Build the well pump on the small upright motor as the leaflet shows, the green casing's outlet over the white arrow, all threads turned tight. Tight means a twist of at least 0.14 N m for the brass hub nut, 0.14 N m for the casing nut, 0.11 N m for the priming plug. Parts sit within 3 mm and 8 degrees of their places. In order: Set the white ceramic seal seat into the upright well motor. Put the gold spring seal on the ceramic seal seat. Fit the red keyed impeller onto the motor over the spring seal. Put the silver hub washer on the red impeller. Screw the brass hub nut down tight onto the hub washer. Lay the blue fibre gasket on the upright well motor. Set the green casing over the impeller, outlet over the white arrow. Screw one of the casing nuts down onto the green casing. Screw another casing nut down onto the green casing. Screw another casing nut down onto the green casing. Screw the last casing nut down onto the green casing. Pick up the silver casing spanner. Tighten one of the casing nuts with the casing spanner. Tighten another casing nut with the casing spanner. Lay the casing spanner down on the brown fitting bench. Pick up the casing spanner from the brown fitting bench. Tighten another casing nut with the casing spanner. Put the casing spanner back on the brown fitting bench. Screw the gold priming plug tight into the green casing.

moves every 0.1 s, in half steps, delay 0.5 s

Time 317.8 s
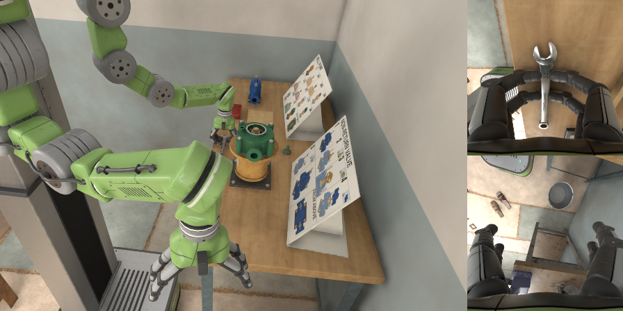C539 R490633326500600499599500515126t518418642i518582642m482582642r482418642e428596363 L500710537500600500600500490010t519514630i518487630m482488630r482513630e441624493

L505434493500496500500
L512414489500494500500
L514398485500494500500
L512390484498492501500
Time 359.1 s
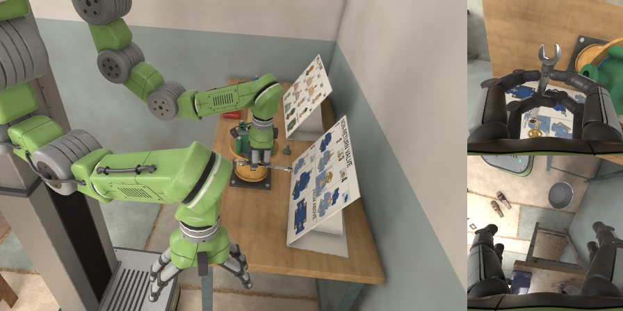C539 R490633325500600499599500515126t518418642i518582642m482582642r482418642e428596363 L524660435500600501494499600010t520512631i518486630m482510616r482506631e454619461

L477560483i498526482
L477562483i498526482
L477560483t499479487i498529481m500503505r500479482
L479558482t499478486i498528482
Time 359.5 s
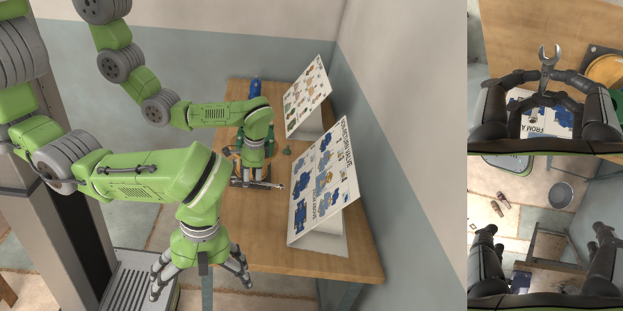C539 R490633325500600499599500515126t518418642i518582642m482582642r482418642e428596363 L520674430500600501494499600010t520512631i518486630m482510616r482506631e449624460

L480560483i498527482
L481558485t500477482i498527482
L485550489t500476479i498525483
L492540494i498517493
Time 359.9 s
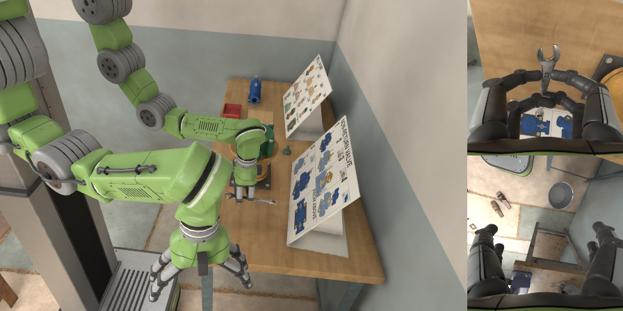C539 R490633325500600499599500515126t518418642i518582642m482582642r482418642e428596363 L515687426500600501494499600008t519514632i518489630m482509615r482503629e446627460

L496530498t500484488i500509502m500504505r500479481
L497522503t501484488m500505504r500478479
L498512504t501486491i500504506m500501507r500482484
L498504501t501497498i500490513m500488514r500498497
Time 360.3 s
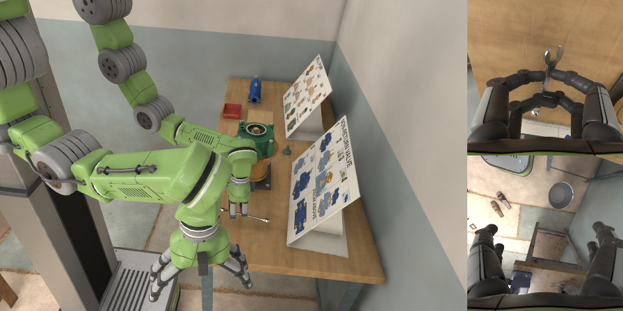C539 R490633325500600499599500515126t518418642i518582642m482582642r482418642e428596363 L511701422500600501494499600000t518508632i518504620m482511614r482501630e444628459

Lt501500500i500486515m500484516r500503500
L498498501
Lt500499498
hold
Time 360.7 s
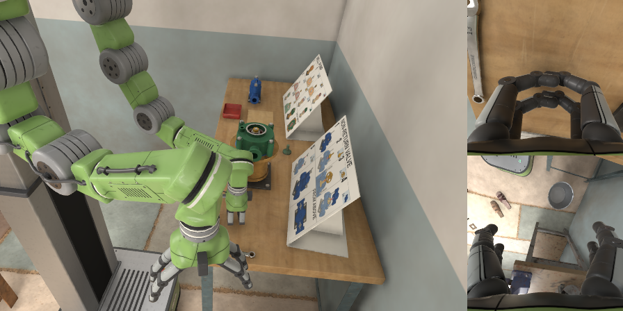C539 R490633325500600499599500515126t518418642i518582642m482582642r482418642e428596363 L511707421500600501494499600000t518504630i518510616m482512615r482501631e445628459

L498500501
Lm500492508
hold
hold
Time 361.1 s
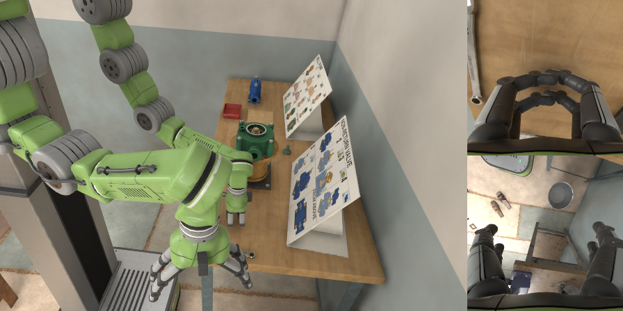C539 R490633325500600499599500515126t518418642i518582642m482582642r482418642e428596363 L511707421500600500494500600000t519506634i518508619m482505622r482508635e445628459

hold
Lm500494507r500494495
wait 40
L500474503
L501448507i500490509
L510426518499500498500t500501496i500486510m500491507r500498495
L519412531500502497500t500507498i500479512m500485507r500504495
L528402544502502496500t500510498i500477512m500482507r500507496
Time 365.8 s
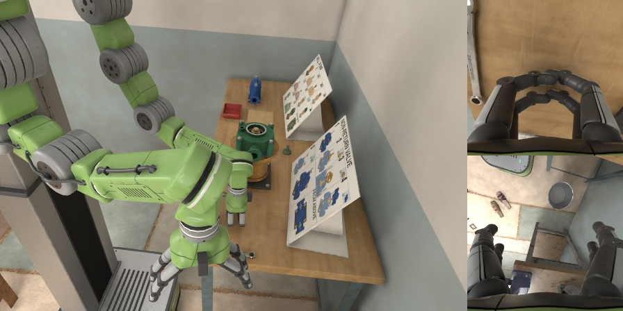C539 R490633325500600499599500515126t518418642i518582642m482582642r482418642e428596363 L511707421500600500494500600000t519506634i518508619m482502623r482509635e445628459

L533400550502502496500t500508498i500481509m500487503r500507498
L536400553500502494500t500504499
L537400555500502494500t500502499m500497500
L537400555502502493500
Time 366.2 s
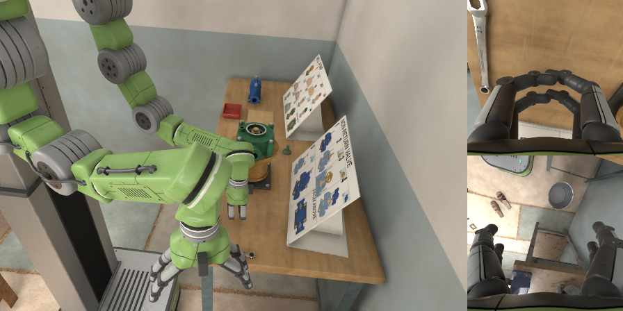C539 R490633325500600499599500515126t518418642i518582642m482582642r482418642e428596363 L512695424502600500494501600000t519508634i518505620m482499625r482511635e443628461

L537400555502502493500
L536400556502502493500
L539408559502504493500
L549442571502504493500
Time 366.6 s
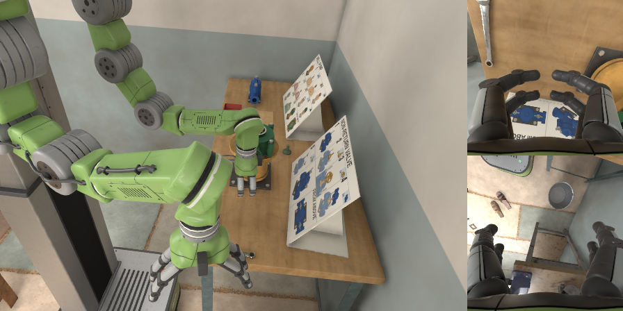C539 R490633325500600499599500515126t518418642i518582642m482582642r482418642e428596363 L520674434506600499496501600017t519517631i518483631m482483631r482517631e446625463

L558480582502502493500
L558510582500500494500
L552526574500500494500
L536532553
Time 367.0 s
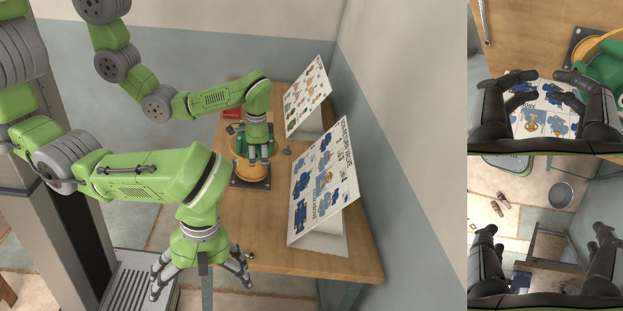C539 R490633325500600499599500515126t518418642i518582642m482582642r482418642e428596363 L528652446512599499498501600019t519518631i518483631m482483631r482517631e453618466

L518532530
L503520513
hold
L497498500
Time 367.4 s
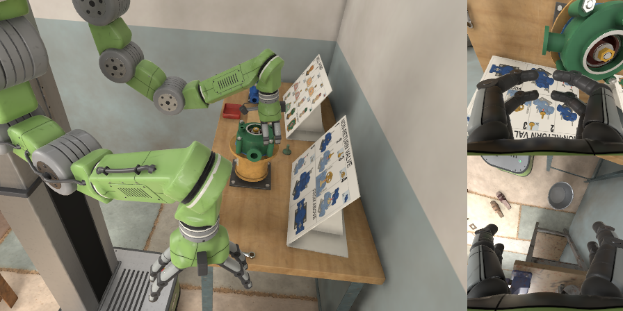C539 R490633326500600499599500515126t518418642i518582642m482582642r482418642e428596363 L541649463516599499500501600019t519518631i518483631m482483631r482517631e460616471

hold
L500500500500504500500
L500508497500524500500
L498514494500542500500
